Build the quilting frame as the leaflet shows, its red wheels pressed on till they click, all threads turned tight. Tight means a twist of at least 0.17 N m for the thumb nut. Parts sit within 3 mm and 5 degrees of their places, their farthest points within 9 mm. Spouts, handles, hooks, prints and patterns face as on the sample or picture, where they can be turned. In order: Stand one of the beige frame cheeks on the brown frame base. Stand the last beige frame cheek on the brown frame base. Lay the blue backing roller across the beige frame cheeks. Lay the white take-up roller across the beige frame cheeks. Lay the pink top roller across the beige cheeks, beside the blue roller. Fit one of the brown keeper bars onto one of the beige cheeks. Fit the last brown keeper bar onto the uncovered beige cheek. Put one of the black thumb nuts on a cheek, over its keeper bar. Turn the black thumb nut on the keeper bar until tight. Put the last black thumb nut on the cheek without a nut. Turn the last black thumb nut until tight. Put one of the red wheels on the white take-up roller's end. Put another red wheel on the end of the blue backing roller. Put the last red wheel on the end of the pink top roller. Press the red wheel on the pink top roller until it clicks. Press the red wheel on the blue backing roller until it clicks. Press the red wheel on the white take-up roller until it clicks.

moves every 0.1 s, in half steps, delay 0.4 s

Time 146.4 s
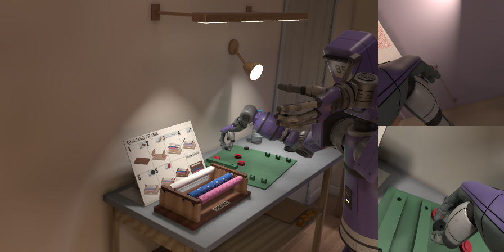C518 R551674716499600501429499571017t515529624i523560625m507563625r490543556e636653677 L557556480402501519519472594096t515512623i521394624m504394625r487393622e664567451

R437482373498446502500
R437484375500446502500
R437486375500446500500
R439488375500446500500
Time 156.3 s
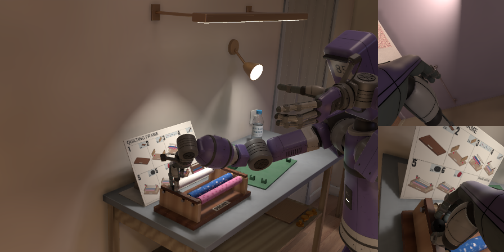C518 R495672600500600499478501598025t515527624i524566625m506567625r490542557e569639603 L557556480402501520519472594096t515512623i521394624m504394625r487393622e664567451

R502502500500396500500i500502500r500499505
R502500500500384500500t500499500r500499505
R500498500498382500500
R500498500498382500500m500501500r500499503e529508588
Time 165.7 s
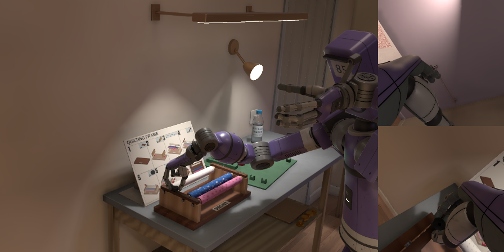C518 R495673599500600498412501548019t515530624i523564625m506563625r490541559e576650625 L557556480402501519519472594096t515512623i521394624m504394625r487393622e664567452

R500500502502516498500t501500500i500502500m500502500
R500500502502468500500t501499499i500503500m500502500
R502502502500422500500t501499499i500503500m500503500
R502500502500396500500t500499499i500501500e533550599
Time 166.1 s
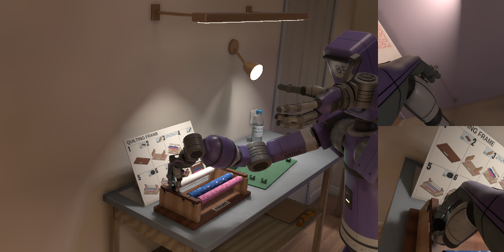C518 R495672599500600499466501594021t514528625i523564625m506563625r490541558e570640608 L557556480402500519519472594096t515512623i521394624m504394625r487393622e664567451

R502500500500384500500t500499500
R502500500500380500500
R502502500498380500500
R500500500498380500500i500501500m500501500r500500503
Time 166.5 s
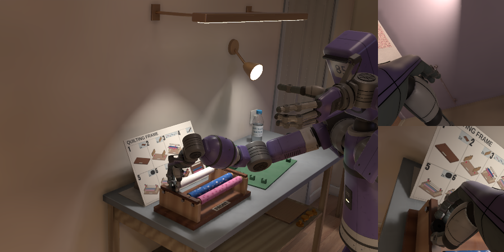C518 R495672600500600499441500581025t515526624i523567625m506566625r490540558e573648619 L557556480402501520519472594096t515512623i521394624m504394625r487393622e664567451

R500500500498380500500r500500505
R500500500498380500500
R498498500498382500500r500500503
R498498500498384502500t501503500i500499500m500498500r500500503
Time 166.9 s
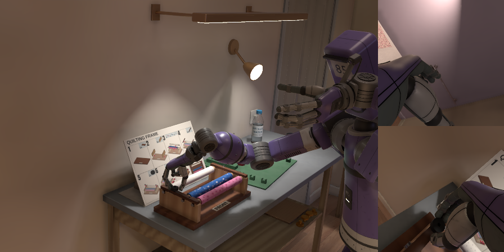C518 R495673600500600500401500511027t514525624i523567625m506567625r490540559e580650636 L557556480402501520519472594096t515512623i521394624m504394625r487393622e664567451

R498496500496402502500t501501500i500501500m500501500
R498498498498434500500t501505499i500499500m500499500r500500501
R500498498500484500500t500501500r500500501
R500500500500534500500t500502500i500497500m500496500
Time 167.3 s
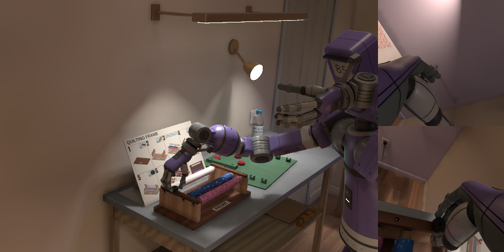C518 R495673600501600501426501433028t514525624i523568625m506568625r490540564e577643639 L557556480402500520519472594096t515512623i521394624m504394625r487393622e664567451

R502502502500578500500t500498500i500497500
R502500500500604500500t500504499i500499500m500499500r500500499
R500500498500616500500t501509498i500498500m500498499r500500497
R498500498500620500500t501513497i499496499m500496498
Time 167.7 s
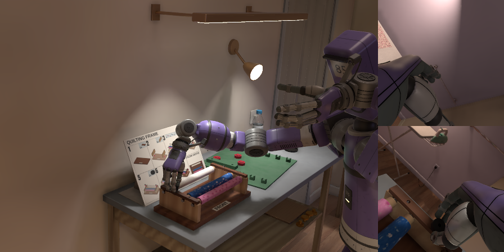C518 R495672600500600500451500413024t515528624i523567625m506567625r490540566e575641637 L557556480402501520519472594096t515512623i521394624m504394625r487393622e664567451

R498500498498620500500m500495498r500500497
R498500500500620500500t501512497i499495499m500494498r500500497
R498500500500618500500r500500497
R498500500502620500500r500500497e465482411
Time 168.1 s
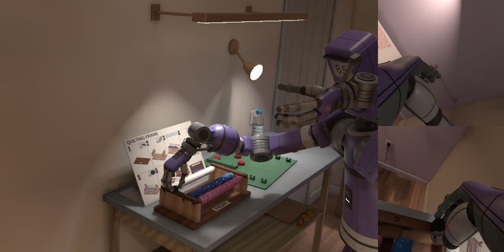C518 R495673600501600500406500467020t515530624i524565625m506565625r490540564e580648640 L557556480402500520519472594096t515512623i521394624m504394625r487393622e664567451

R498500502502620498500t501513496r500501497
R498500502502616498500r500501497
R500498500502598498500
R500498500502570498500
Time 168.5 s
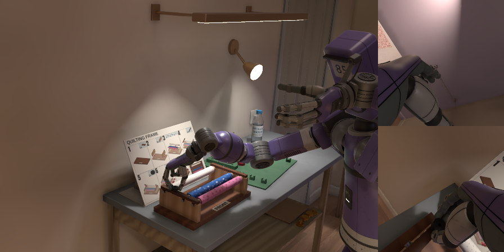C518 R495673599500600499412501548019t515530624i523564625m506564624r490540561e576649626 L557556480402500519519472594096t515512623i521394624m504394625r487393622e664567452

R500500502500538498500t502513497r500501499
hold
R500500502500502500500
Rt502512497i500497499m500496499r500501499
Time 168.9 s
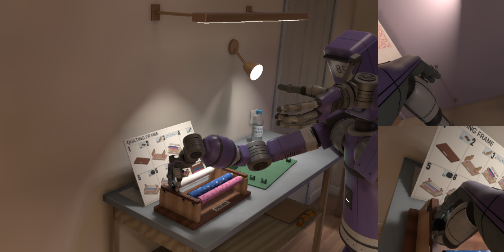C518 R495673599500600499467500594019t514530624i523564625m506564625r490541557e569639607 L557556480402501519518472594096t515512623i521394624m504394625r487393622e664567451

Rt501508498i500498499m500497499
Rt500503500i500499500m500499500
Rt500499500i500501500m500501500r500499501
Rt500499500
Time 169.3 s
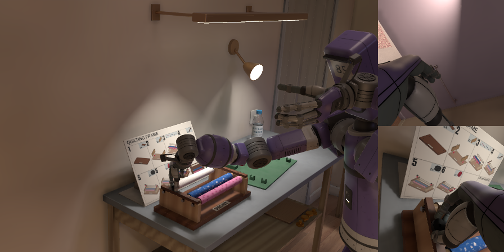C518 R495672599500600499478501598019t514530624i523564625m506565625r490543556e569638605 L557556480402500520519472594096t515512623i521394624m504394625r487393622e664567451

Rt500499500i500502500m500502500
Rt500499500i500503500m500503500
Rt500499499m500502499
Rt501499499
R500500500500496500500
R500500500500476500500t500499500
R500502500500452500500m500500501r500499504
R502502502500422500500i500501500m500501501r500499505e522550582
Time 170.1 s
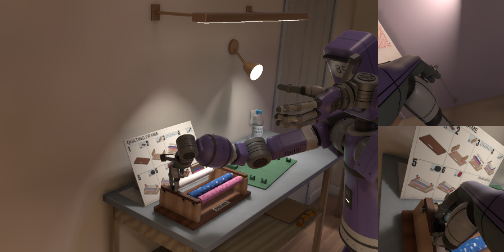C518 R495673600500600499478501598026t514526624i523568625m506568624r490542557e569637605 L557556480402501520519472594096t515512623i521394624m504394625r487393622e664567451

R502500502500396500500t500499501r500499506
R502500502500382500500r500499505
R500498500498380500500
R500500500498380500500r500500502
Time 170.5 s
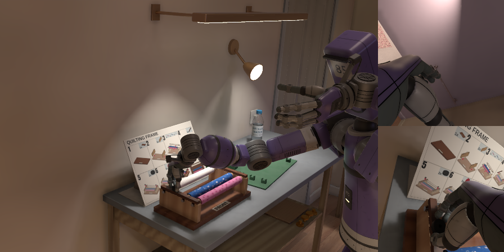C518 R495673600500600499449501586028t514525624i523568625m506568625r490541560e571644614 L557556480402501520519472594096t515512623i521394624m504394625r487393622e664567451

R500500500498380502500
R500498500498382502500r500500501
R498498500498382500500
R498498502496384500500
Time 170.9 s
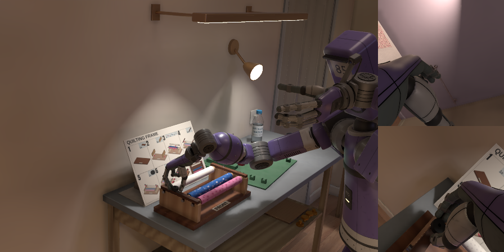C518 R495673600501600500402501520029t514525625i523569625m506569625r490540565e578650634 L557556480402500520519472594096t515512623i521394624m504394625r487393622e664567451

R498498502496386500500t501505499i500499500m500498500
R498496500496402502500i500496500m500496500
R498496498498432502500m500496500
R500500498500484500500t500501500i500501500m500501500
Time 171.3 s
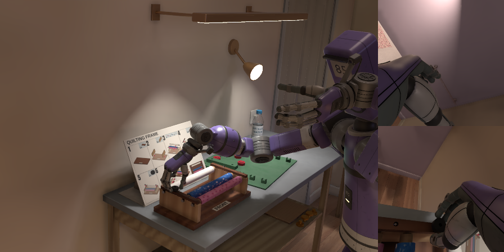C518 R495673600501600501419501441029t514524625i523569625m506569625r490540566e579646641 L557556480402500520519472594096t515512623i521394624m504394625r487393622e664567451

R500500500500534500500t500505499i500500499m500499499r500500499
R500500502500578500500t500511497i500497499m500497498r500500497
R500500500500604500500t501513496i499495499m500495498
R500500498500614500500i499495499m500495499r500500497
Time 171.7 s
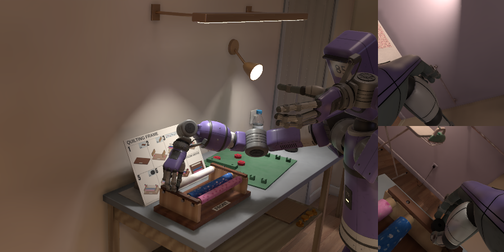C518 R495673599500600499454500411023t515528624i523566625m506566625r490540566e574639636 L557556480402501520519472594096t515512623i521394624m504394625r487393622e664567451

R498500498500620500500t502511497i499494499r500500497
R498500498500620500500
R498500498500620500500r500500497
R498500500500620498500e469494426
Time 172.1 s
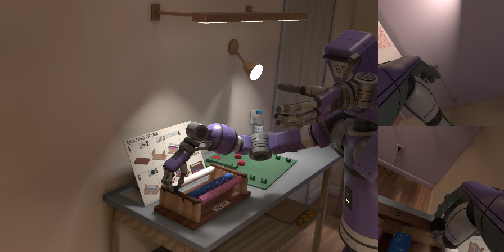C518 R495673600500600500410500456019t515531623i524566625m506565624r490540563e580647642 L557556480402500520519472594096t515512623i521394624m504394625r487393622e664567451

R498500500500620498500t502512497r500501497
R498500500502620498500
R498500500502614498500t501510498i499497499m500498499
R500500502502596498500t501504499i500499500m500499500r500499501
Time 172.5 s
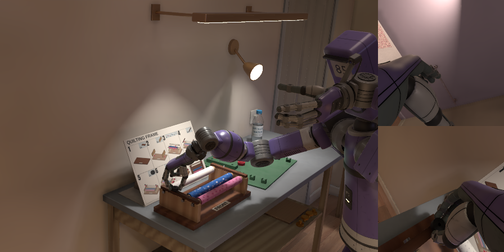C518 R495673600500600499408501538019t515530624i524565625m506564624r490540559e577649631 L557556480402501519519472594096t515512623i521394624m504394625r487393622e664567451

R500500502502570498500t501500500i500501500m500501500
R500500502502516498500t501499500i500502500m500502500
R500500502500466500500t501499500i500503500m500503500
R502502502500422500500e522546580
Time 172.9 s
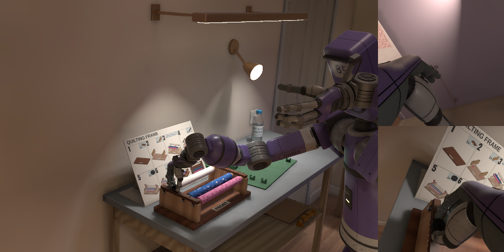C518 R495673599500600499461501592020t514529624i523564625m506563624r490541558e570642611 L557556480402500519519472594096t515512623i521394624m504394625r487393622e664567452

R502502502500398500500i500501500
R502502500500384498500t500500499
R502502500500378498500
R502500500498380500500e533506593
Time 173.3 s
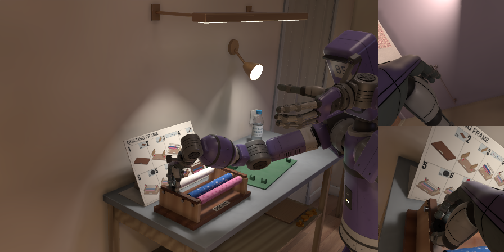C518 R495673600499600499449500586025t515526624i524567625m506566624r490540558e571644615 L557556480402501520519472594096t515512623i521394624m504394625r487393622e664567451

R500500500498380500500m500501500r500500503
R500498502498378500500t500499501i500501501r500500505
R500498500498380500500m500502501r500500505
R498498500496382502500t500499501i500501500r500500504
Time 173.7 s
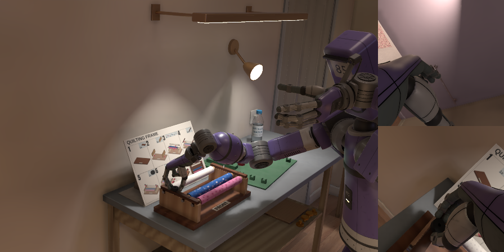C518 R495673600501600500402501521025t515526623i523567625m506567624r490540558e578649634 L557556480402501520519472594096t515512623i521394624m504394625r487393622e664567451

R498498500496388502500t500502500i500497500m500499501r500500503
R498498500496404502500i500498500m500499500
R500498498498430500500t500507499i500496499m500497499r500501500
R500500498500480500500t500501500i500499500m500499500r500500501
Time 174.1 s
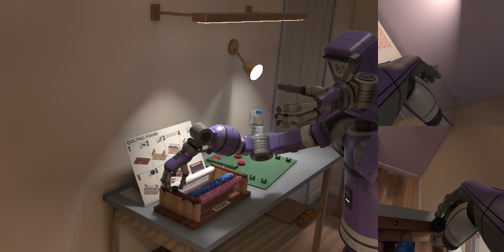C518 R495673600501600501419501442028t515525624i524568626m506568625r490540564e579645642 L557556480402500520519472594096t515512623i521394624m504394625r487393622e664567451

R500500500500530500500t500504499i500497499m500497499r500500499
R500500502500572500500t501510498i499495499m500495499r500500497
R502500502500598500500t502513496i499493498m500494498
R500500500500612500500r500500497
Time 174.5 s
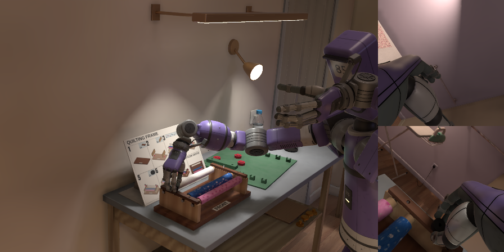C518 R495673599500600499454500411022t515528624i524565625m506566625r490540566e574638636 L557556480402501519519472594096t515512623i521394624m504394625r487393622e664567451

R500500498500618500500t501512497i499491498m500494498r500500497
R500500498500618500500
R498500500500618500500i499492498r500500497
R498500500500618498500t501511497i499494498m499496498
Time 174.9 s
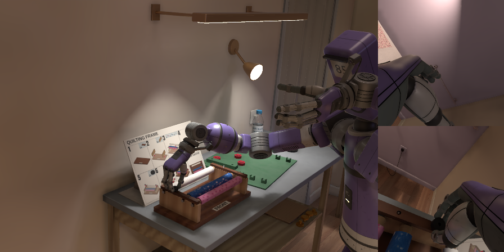C518 R495673600500600500411500454019t515531624i524565625m506564625r490540563e580645643 L557556480402500520519472594096t515512623i521394624m504394625r487393622e664567451

R498500500500622498500t501509498i499496499m499498499r500501497
R498500500502622498500t501507498i499497499m500499500
R500498502502620498500t501506498
R500498502502602498500m501500500r500502499
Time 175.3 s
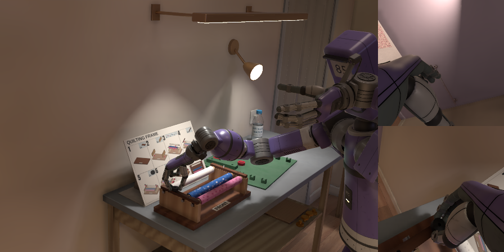C518 R495673600500600499406501534019t514530624i524563625m506563624r490540559e577648633 L557556480402500519519472594096t515512623i521394624m504394625r487393622e664567451

R500500500502576500500t502507499i500498500r500501500
R500500500502544500500t502509498i500497500m500499500
Rt503511497i500497499m499498499
R500500502t502509498r500501499
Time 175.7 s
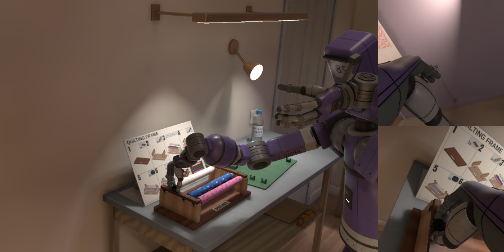C518 R495673600500600499459501591020t514528624i523563625m506563625r490542557e570642612 L557556480402501519518472594096t515512623i521394624m504394625r487393622e664567452

Rt502507498i499498499m500499499
Rt502505499r499500500
Rt501502500i500499500r500499501
Rt500501500i501500500m499500500
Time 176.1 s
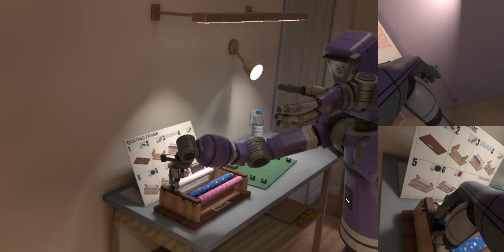C518 R495673599500600500478500598019t514529624i524564625m506563624r490543557e569637606 L557556480402501519519472594096t515512623i521394624m504394625r487393622e664567451

Rt500499500i500501500m500501500
Ri500502500m500502500
Rt500498499i500503500m500503500
Rm500503500
hold
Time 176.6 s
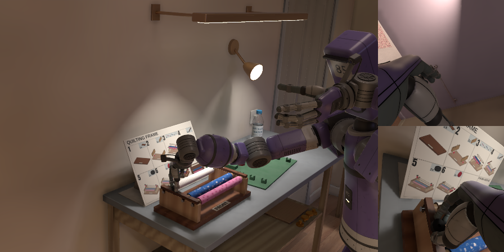C518 R495673600500600500478500597022t514527625i524564625m506564624r490542557e569637606 L557556480402500520519472594096t515512623i521394624m504394625r487393622e664567451

Ri500501500r500500501
R500502500500482500500t500500501i500501500m500501501r500499505e502512524
R500502500500458500500t501500501i500501500m500501501r500499505
R500502500500426500500i500501500r500499505
R500500500498398500500m500501500r500499504
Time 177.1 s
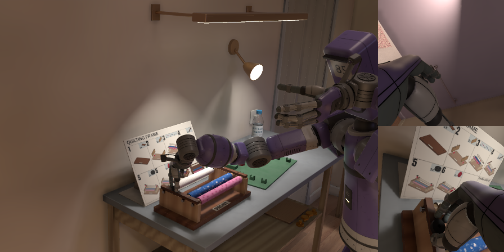C518 R495673600500600500478500597027t514525624i524567625m506567624r490542557e569637606 L557556480402501520519472594096t515512623i521394624m504394625r487393622e664567451

R502500500498386500500r500499503
R502500500500382500500e536522605
R500498500500382500500r500500501
R500498502498380500500
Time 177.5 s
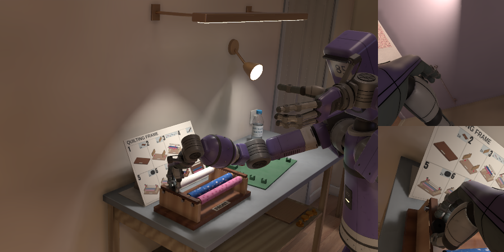C518 R495673600500600500444500583028t515525625i524568625m506568625r490541563e573645620 L557556480402501520519472594096t515512623i521394624m504394625r487393622e664567451

R500498500496380500500
R500500500496382500500
R498498502496386502500
R496498502498386502500t500502500m500499500
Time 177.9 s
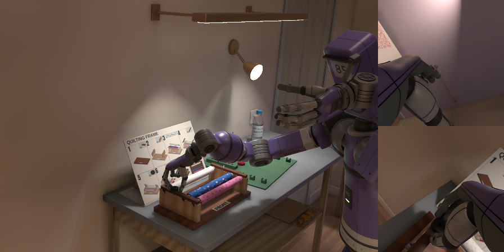C518 R495673600501600501401501514029t515525625i524568625m506569625r490540566e579648638 L557556480402501520519472594096t515512623i521394624m504394625r487393622e664567451

R496496500498402502500t500505500i500496500m500496500
R498496498498424502500t500504500m500496500
R500498498498468500500t500504499i500499500m500499500
R500500500500516500500t500508498i499498499m500498499r500500498
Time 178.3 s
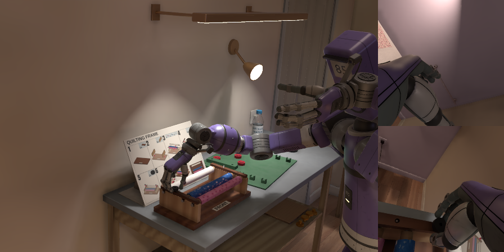C518 R495673600501600500423501436029t515525625i524568625m506569625r490540566e578642642 L557556480402500520519472594096t515512623i521394624m504394625r487393622e664567451

R500502502502560500500t501513496i499496499m500496498r500500497
R500500500502590500500t501514496i499495499m500495498r500500497
R500500498500604500500i499494499r500500497
R500500498498608500500i499493498m500495499r500500497
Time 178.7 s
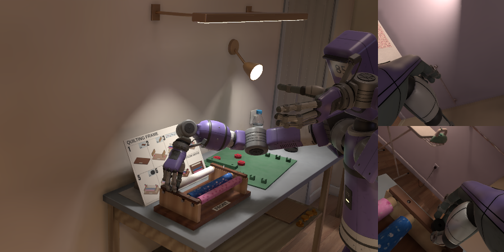C518 R495673600500600499454499411022t515528625i524566625m506566625r490540566e574639638 L557556480402501520519472594096t515512623i521394624m504394625r487393622e664567451

R498500500498596500500r500500497
R498498500500574500500r500501497
R498498500500544500500
R498500500500520500500r500501498
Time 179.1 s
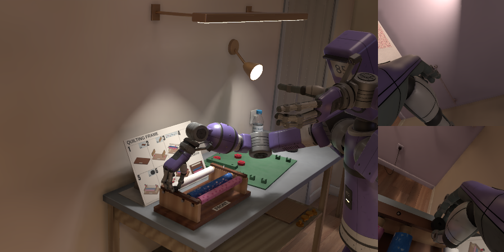C518 R495673600500600500411500455019t515531624i524565625m506564624r490540562e580646643 L557556480402500520519472594096t515512623i521394624m504394625r487393622e664567451

Rt502512497i499495499r500501498
Rt502511497m500497499
Rt501510498i499496499r500501499
Rt500505499i500498499m500499499
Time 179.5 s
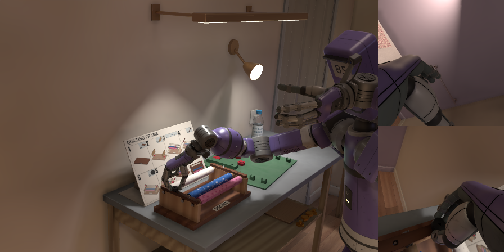C518 R495673599500600499400500498019t515530624i524565625m506564625r490541558e579647640 L557556480402501520519472594096t515512623i521394624m504394625r487393622e664567451

Rt499500500i500500499m500501500r500499501
Rt500499500i500501500r500499501
Rt500499499i500502500m500502500
R500500500t500498499i500503500m500503500
Ri500502500
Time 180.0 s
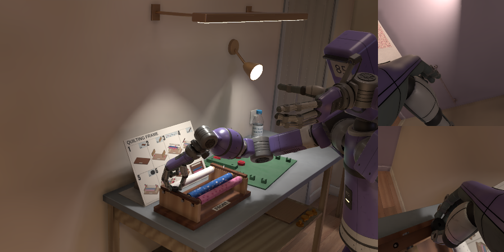C518 R495673600500600499400500499022t515528624i523566625m506565625r490542557e579647640 L557556480402501520519472594096t515512623i521394624m504394625r487393622e664567451

Rt500499500i500500501
Rt500499500r500499503
R500500500500484500500t500498500i500500501m500501500r500499505
R500500500500460500500t500499501i500501500m500501501r500499506
R500500502500430500500r500500505
R500500502500404500500
R500500502500390500500t501500500r500500502
